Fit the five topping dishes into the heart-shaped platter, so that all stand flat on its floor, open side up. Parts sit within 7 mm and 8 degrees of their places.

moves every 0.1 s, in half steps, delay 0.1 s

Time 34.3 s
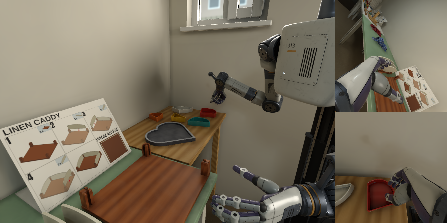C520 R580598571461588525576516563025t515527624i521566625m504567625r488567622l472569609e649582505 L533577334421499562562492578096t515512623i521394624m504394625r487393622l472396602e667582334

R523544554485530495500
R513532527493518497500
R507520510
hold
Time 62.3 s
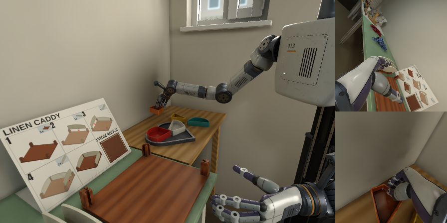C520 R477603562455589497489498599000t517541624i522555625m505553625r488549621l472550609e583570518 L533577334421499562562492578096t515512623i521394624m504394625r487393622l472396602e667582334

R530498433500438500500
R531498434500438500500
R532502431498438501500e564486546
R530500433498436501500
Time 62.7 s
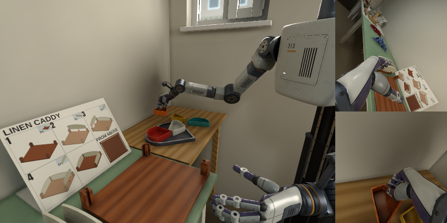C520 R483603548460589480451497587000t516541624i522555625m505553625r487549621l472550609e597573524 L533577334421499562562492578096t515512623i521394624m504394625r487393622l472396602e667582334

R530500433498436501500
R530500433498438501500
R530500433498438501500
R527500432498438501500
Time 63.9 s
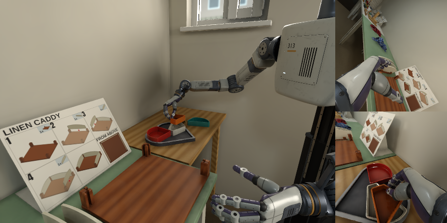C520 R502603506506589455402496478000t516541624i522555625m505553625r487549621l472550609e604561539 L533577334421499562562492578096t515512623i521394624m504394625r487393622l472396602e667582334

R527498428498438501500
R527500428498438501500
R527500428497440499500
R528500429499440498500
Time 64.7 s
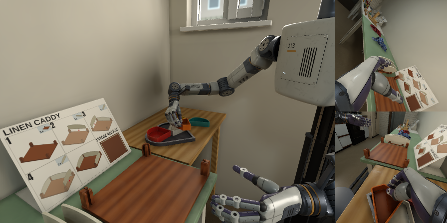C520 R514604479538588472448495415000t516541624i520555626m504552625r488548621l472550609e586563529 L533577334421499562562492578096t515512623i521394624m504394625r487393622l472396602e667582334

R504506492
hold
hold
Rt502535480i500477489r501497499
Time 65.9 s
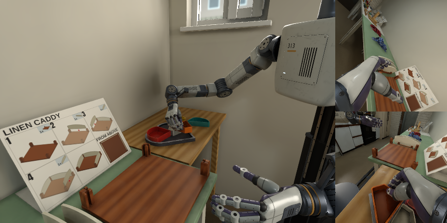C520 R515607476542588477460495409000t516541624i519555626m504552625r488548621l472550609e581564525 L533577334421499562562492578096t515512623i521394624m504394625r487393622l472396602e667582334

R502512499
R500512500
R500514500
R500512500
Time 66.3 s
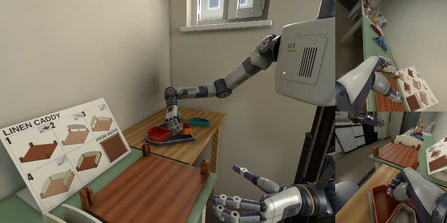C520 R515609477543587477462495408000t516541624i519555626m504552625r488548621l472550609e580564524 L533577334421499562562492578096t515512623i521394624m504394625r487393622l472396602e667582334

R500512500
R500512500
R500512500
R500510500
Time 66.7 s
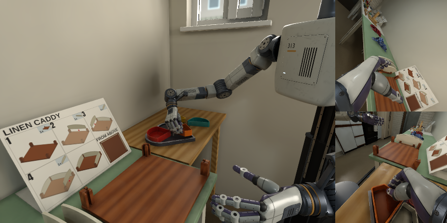C520 R515612477543587477462495408000t516541624i519555626m504552625r488548621l472550609e580565523 L533577334421499562562492578096t515512623i521394624m504394625r487393622l472396602e667582334

R500510500
R500512500
R501512502
R502510503
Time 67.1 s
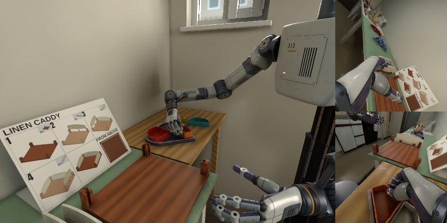C520 R515614477543587477462495408000t516541624i519555626m504552625r488548621l472550609e580565522 L533577334421499562562492578096t515512623i521394624m504394625r487393622l472396602e667582334

R502510503
R500510500
R502510499
hold
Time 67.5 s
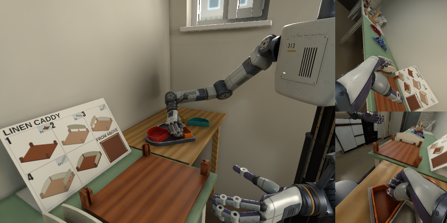C520 R515616477543587477461495408000t516541624i519555626m504552625r488548621l472550609e581566522 L533577334421499562562492578096t515512623i521394624m504394625r487393622l472396602e667582334

R500504500t501535480i500476488m501492496r500498499
R500504500
hold
Rt500530484i499480490m501493496
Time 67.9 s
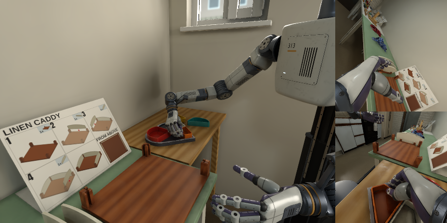C520 R515617477543588477461495408000t516541624i520556626m504552625r488548621l472550609e580566521 L533577334421499562562492578096t515512623i521394624m504394625r487393622l472396602e667582334

Rt500513495i500491497m500497499r500499500
R502502499t500499500i499501500m500501500r500501500l500501500
Rt500498500i499503500m499503500r500503500l500503500
Rt499496500i499505500m500505500r500504500l500505500
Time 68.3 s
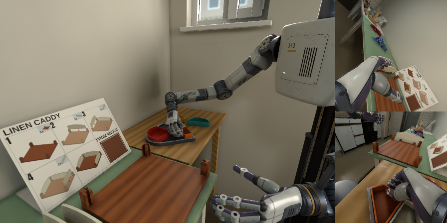C520 R515617477543588477461495408000t517540624i521556626m504552625r488548621l472550609e580566521 L533577334421499562562492578096t515512623i521394624m504394625r487393622l472396602e667582334

Rt499492500i500509500m500510500r500514501l500513500
R500500500t499492500i500507500r500511500l500510500
Rt499495500i501502500r500509500
Rr500504500l500504500
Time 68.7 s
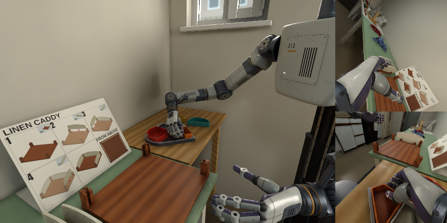C520 R516617477543587478461495408015t516533624i520564626m504561625r488559622l472561609e581566521 L533577334421499562562492578096t515512623i521394624m504394625r487393622l472396602e667582334

R498496501
R500488500
R501472502
R501454504
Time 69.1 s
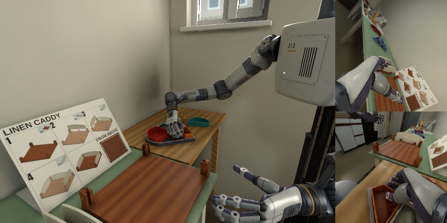C520 R515616477543588478462495408017t515531624i521563626m504563625r488563622l472565609e581566522 L533577334421499562562492578096t515512623i521394624m504394625r487393622l472396602e667582334

R500442514498502501500t500496500i500504500m500504500r500504500l500504500
R503446534498506504500
R505460559498510508500
R507478587498514511500
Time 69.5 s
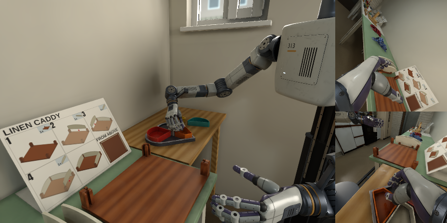C520 R516606480541588476460494408023t515528624i521566626m504566625r488566622l472568609e582563526 L533577334421499562562492578096t515512623i521394624m504394625r487393622l472396602e667582334

R507490605496516512500r500501500
R509498612496516512500
R508500614497516514500
R508500614498516516500
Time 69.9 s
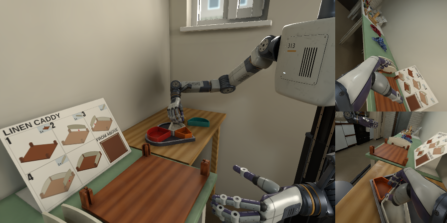C520 R517603499531590471451489413025t515527624i521567626m504567625r488567622l472569609e591559535 L533577334421499562562492578096t515512623i521394624m504394625r487393622l472396602e667582334

R508500614498516516500
R509500612498516516500
R509502612498518516500
R508502614500518514500
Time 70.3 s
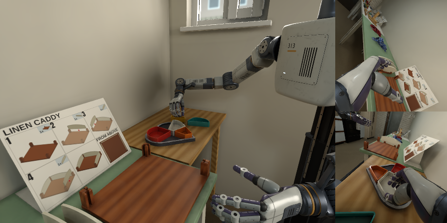C520 R518603521518592466444482419025t515527624i521567626m504567625r488568622l472569609e598556541 L533577334421499562562492578096t515512623i521394624m504394625r487393622l472396602e667582334

R508500610500516514500
R508500603500514514500
R507504587500514512500
R505510562503510508500
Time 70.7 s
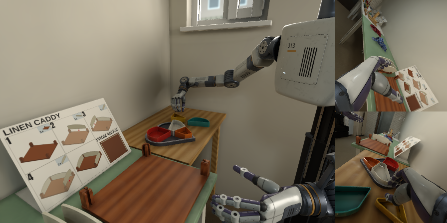C520 R519603543504593464437474427025t515527624i521567626m504567625r488568622l472569609e600553544 L533577334421499562562492578096t515512623i521394624m504394625r487393622l472396602e667582334

R503516537503506505500
R501518516
R501516504500500500500
R500510500
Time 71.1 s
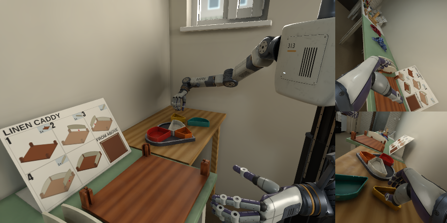C520 R519606552498594465435472430025t515527624i521567626m504567625r488568622l472569609e598552544 L533577334421499562562492578096t515512623i521394624m504394625r487393622l472396602e667582334

hold
hold
hold
R500514500
R500528500
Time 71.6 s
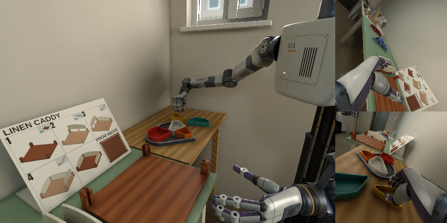C520 R519607552499594465435472430025t515527624i521567626m504567625r488568622l472569609e597553543 L533577334421499562562492578096t515512623i521394624m504394625r487393622l472396602e667582334

R499544498
R499550498501500502500
R500544500
R500532500
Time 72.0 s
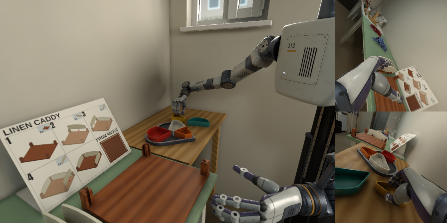C520 R519614552498594465435472430025t515527624i521567626m504567625r488568622l472569609e594554541 L533577334421499562562492578096t515512623i521394624m504394625r487393622l472396602e667582334

R500516500
R500506500
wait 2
Rt500505500i500494500m500496500r500495500l500495500
hold
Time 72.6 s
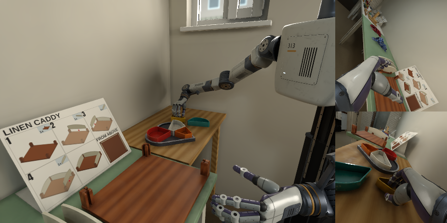C520 R519619552498594465435472429025t515527624i521567626m504567625r488568622l472569609e591555539 L533577334421499562562492578096t515512623i521394624m504394625r487393622l472396602e667582334

Rt500505500i500494500m500496500r500495500l500495500
Rt500504500i500494499m500495500r500495500l500494500
Rt500504500i500494500r500495500l500494500
Rt500504500i500494500m500495500r500495500l501494500
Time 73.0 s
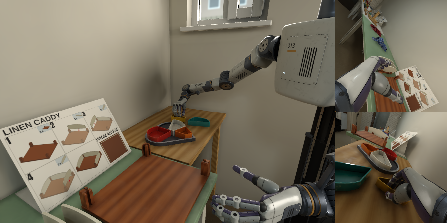C520 R519619552498594465435472429014t515532624i521560626m504562625r488562622l472563609e591555539 L533577334421499562562492578096t515512623i521394624m504394625r487393622l472396602e667582334

Rt500504500i500495500m500495500r500495500l501494500
Rt500504500i500500499m500495500r500495500l500494500
Rt500505500m500495500r500495500
Rt500499500m500495500r500496500
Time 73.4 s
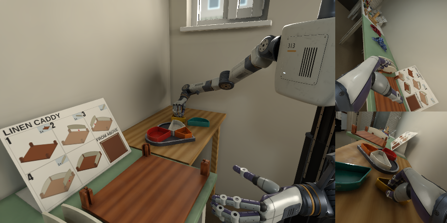C520 R519618552498594465435472430004t515536625i522555626m504556625r488555622l472555609e591555539 L533577334421499562562492578096t515512623i521394624m504394625r487393622l472396602e667582334

Rt500507498i499494499m500499500r500496500l500498500
Rt502520491i499486495m500496497
Rt504533483i498480491m501493495
Rt505535480i498479490m501492495
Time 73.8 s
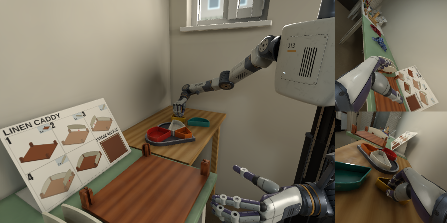C520 R519619552498594465435472429000t515539624i521555626m504553625r487550622l472552609e591555539 L533577334421499562562492578096t515512623i521394624m504394625r487393622l472396602e667582334

R500494500t504534481i496479490m501491495r501493496
R500484500r502492496l501498499
R500466500t503533482
R500448500i497477489r501495498e533486524
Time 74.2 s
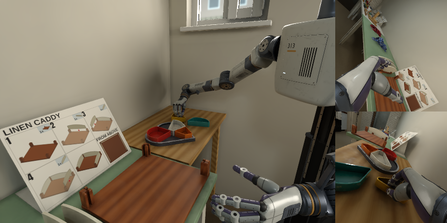C520 R519618552498594465435472429000t516541623i522556626m504552624r488549621l472551609e592555540 L533577334421499562562492578096t515512623i521394624m504394625r487393622l472396602e667582334

R498436494500504500500
R497438481500512500500
R494452458498526501500
R490470437498540501500
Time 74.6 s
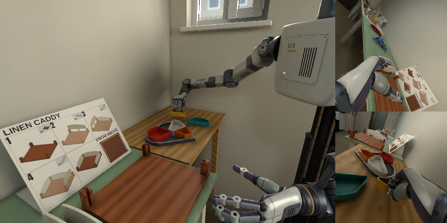C520 R519607550497594466432473432000t517541623i522556626m504552624r488548621l473550609e601553544 L533577334421499562562492578096t515512623i521394624m504394625r487393622l472396602e667582334

R487486422498550501500
R484494414498554501500
R485498412498556501500
R483500413500556500500
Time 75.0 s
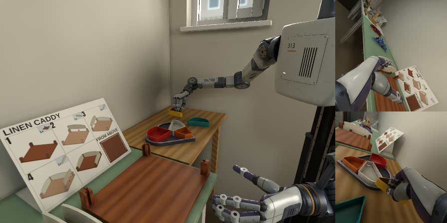C520 R516603536487594468415473455000t517541623i522556626m504552624r488548621l473550609e619557545 L533577334421499562562492578096t515512623i521394624m504394625r487393622l472396602e667582334

R486500416501554502500
R484498422499548503500
R486498428498542504500t502532482i498476488m500492496
R485500426498544504500
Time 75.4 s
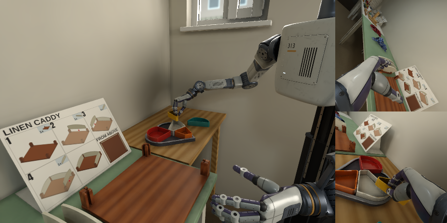C520 R513603520477594475405473488000t517541623i522556626m504552624r488548621l473550609e628557544 L533577334421499562562492578096t515512623i521394624m504394625r487393622l472396602e667582334

R484500424499548503500
R482498418501552502500
R482498414503556501500
R480500408502558499500t502532483i499475488r500498499
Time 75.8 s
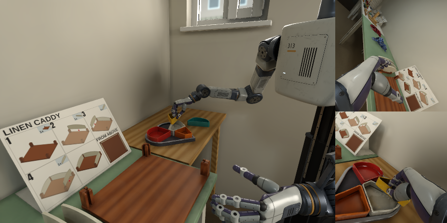C520 R509603506468593483406471518000t516542623i520556626m503552624r488547621l473550609e629578523 L533577334421499562562492578096t515512623i521394624m504394625r487393622l472396602e667582334

R480500408500558500500e456562323
R479500406500558500500e451536353
R479502406502558499500e444516386
R479502406502558499500e435504404
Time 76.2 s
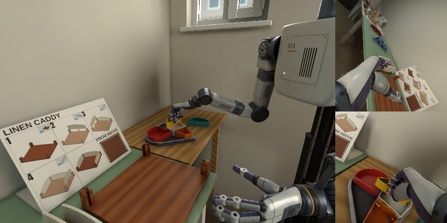C520 R505603486463593498423471557000t516541623i522555626m503552624r487549622l473550609e618592484 L533577334421499562562492578096t515512623i521394624m504394625r487393622l472396602e667582334

R481502409502556499500e428496423
R483500420502548499500e429492444
R488500441502536499500e439490469
R491502465502522499500e457492490
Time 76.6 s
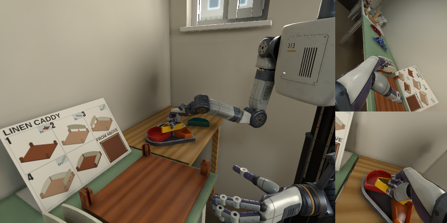C520 R502603471465593510446471579000t516541623i522555626m503552624r487549622l473550609e608591473 L533577334421499562562492578096t515512623i521394624m504394625r487393622l472396602e667582334

R497506485e476496506
R501508497e490498514
hold
hold
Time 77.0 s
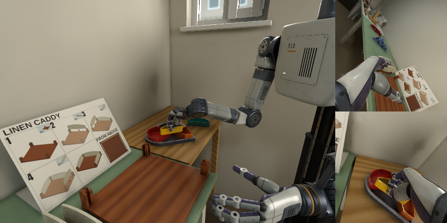C520 R501604467466593514454470583000t516541623i522555626m503552624r487549622l473550609e602590473 L533577334421499562562492578096t515512623i521394624m504394625r487393622l472396602e667582334

hold
R499500498500502500500
R499506498500504500500t501532483m501493497r501496498e495500503
R499510498500506500500e491498508
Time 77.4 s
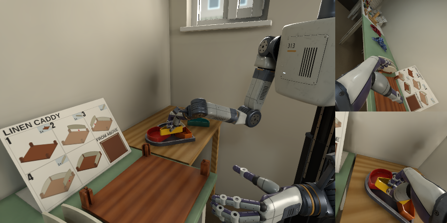C520 R501604467466593514454470584000t516541623i522555626m503552624r487549622l473550609e602590473 L533577334421499562562492578096t515512623i521394624m504394625r487393622l472396602e667582334

R500512500499506498500e491498508
R500512500497508499500e492498505
R502512499e493498507
R502512499500504500500e494498509
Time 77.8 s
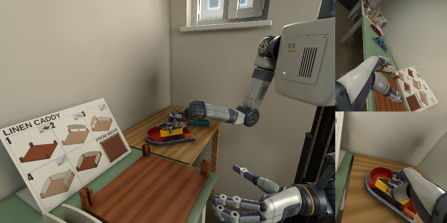C520 R501607467467593515458472586000t516541623i522555626m503552625r487549622l473550609e600590474 L533577334421499562562492578096t515512623i521394624m504394625r487393622l472396602e667582334

R500510500e497498509
R500512500e497500509
R500512500e498500511
R500512500e498500511
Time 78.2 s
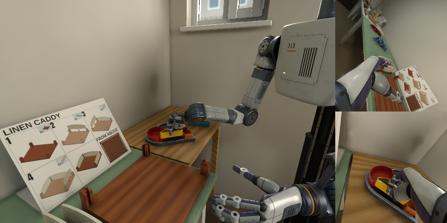C520 R501609467467593515459472587000t516541623i522555626m503552625r487549622l473550609e599590476 L533577334421499562562492578096t515512623i521394624m504394625r487393622l472396602e667582334

R500510500e498498511
R500510500e498498511
R500512500e499500510
R500512500e498500508
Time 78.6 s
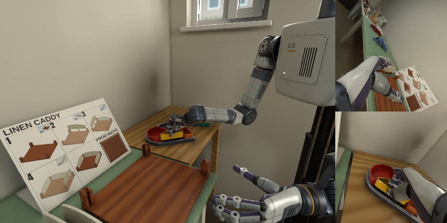C520 R501612467467593515459471587000t516541623i522555626m503552625r487549622l473550609e599589478 L533577334421499562562492578096t515512623i521394624m504394625r487393622l472396602e667582334

R500512500e498500508
R500510500e498498508
R500510500t500532483i497476487m501493496r502495497e495498511
R501510497e494498513
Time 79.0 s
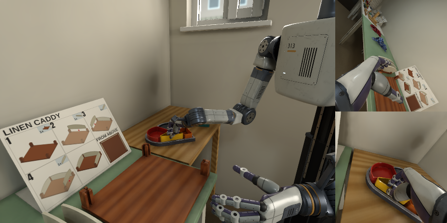C520 R501614467467593515459471587000t516541623i522555626m503552625r487549622l473550609e598589480 L533577334421499562562492578096t515512623i521394624m504394625r487393622l472396602e667582334

R501512497e493498514
R500512500e494496513
R501510502e495496511
R500506500
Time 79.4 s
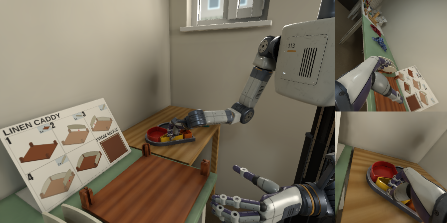C520 R500616467467593515459471587000t515541623i521555625m504552624r488549621l473550609e597589482 L533577334421499562562492578096t515512623i521394624m504394625r487393622l472396602e667582334

hold
hold
R500504500t499521491i499483493m501496498r500497498
Rt500505498i500496498m500499499r500499500
R500502500t500499500i499502500m500502500r500502500l500502500
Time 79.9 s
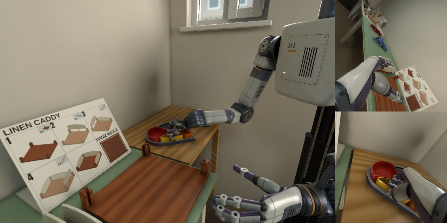C520 R501616467467593515459471587000t515541623i522555625m504552624r488549621l473550609e597588483 L533577334421499562562492578096t515512623i521394624m504394625r487393622l472396602e667582334

Rt499497500i499504500m499504500r500504500l500504500
Rt499494500i500506500m500508500r500509500l500508500
Rt499491500i499507499m500509500r500512500l499510500
Ri499504500l500507500
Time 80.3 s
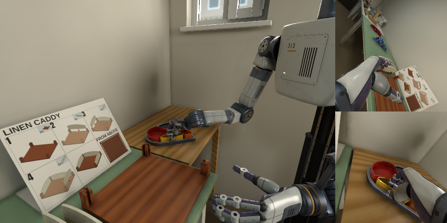C520 R500617467467593515459471587006t515537624i522559626m503556624r488553621l473554609e597588483 L533577334421499562562492578096t515512623i521394624m504394625r487393622l472396602e667582334

Rt500493501m500503501l499508501
R500496500t500494502
R500488500
R501470502t499495501l500501500
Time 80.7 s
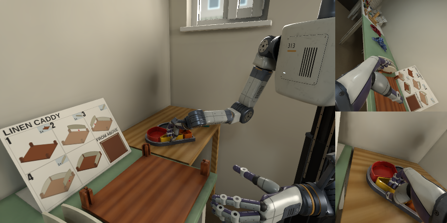C520 R501616467467593515459471587016t515532624i521563626m503563625r488563621l472564609e597588483 L533577334421499562562492578096t515512623i521394624m504394625r487393622l472396602e667582334

R502448503t500501500
R511440517497504499500t500498500i500504500m501504500r499504500l500504500
R524446537494510499500t500499500
R540466560493516500500e522504533
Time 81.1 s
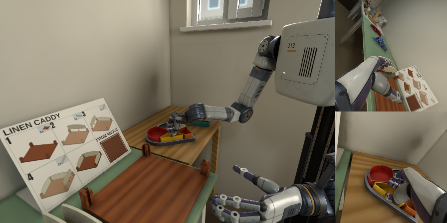C520 R501608468467593515459472587020t515528625i521564626m504563625r488564621l472566609e596588483 L533577334421499562562492578096t515512623i521394624m504394625r487393622l472396602e667582334

R551484581490520499500m500501500
R559494593486522500500
R563498595486524500500
R564500597487524502500
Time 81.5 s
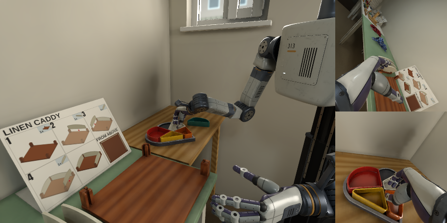C520 R511603482469594512471479593025t515527625i521567626m504567625r487567621l472569610e603589491 L533577334421499562562492578096t515512623i521394624m504394625r487393622l472396602e667582334

R564500597488524500500e561498541
R564500597487524502500e561494541
R564500597487524502500
R564502597487524502500
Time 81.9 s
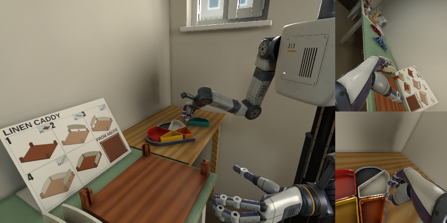C520 R523603501470595508486488598025t515527625i521567626m504567625r487567621l472569610e615589499 L533577334421499562562492578096t515512623i521394624m504394625r487393622l472396602e667582334

R564500597488524503500
R564500597489526505500e560490523
R565500596489526505500e558488519
R560500592489524505500e552488514
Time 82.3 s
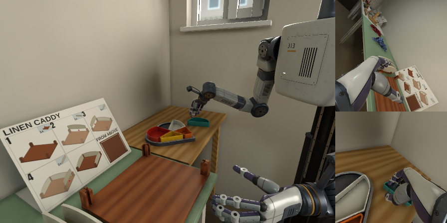C520 R536603521468595504503497600025t515527625i521567626m504567625r487567621l472569610e628587504 L533577334421499562562492578096t515512623i521394624m504394625r487393622l472396602e667582334

R557500587489522505500e548488507
R548504569491518504500e537492505
R534512547495512503500
R518518527498506501500
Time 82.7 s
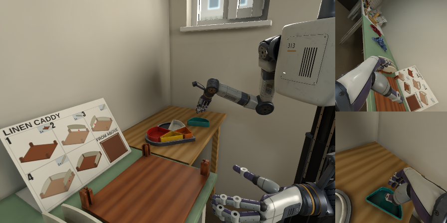C520 R547603538466594501518505598025t515527625i521567626m504567625r487567621l472569610e638585506 L533577334421499562562492578096t515512623i521394624m504394625r487393622l472396602e667582334

R507518510
R501514502
hold
hold
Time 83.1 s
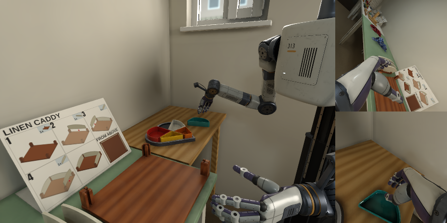C520 R550606541465594501521506598025t515527625i521567626m504567625r487567621l472569610e641585505 L533577334421499562562492578096t515512623i521394624m504394625r487393622l472396602e667583334

hold
R500514500
R500528500
R500544500499502498500
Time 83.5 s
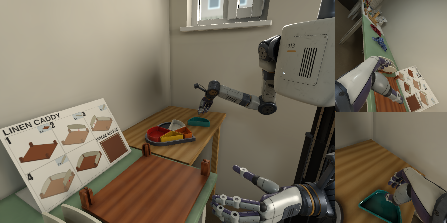C520 R550608541465594501521506598025t515527625i521567626m504567625r487567621l472569610e641585505 L533577334421499562562492578096t515512623i521394624m504394625r487393622l472396602e667583334

R500548500
R500542500e507500493
R500532500
R500516500
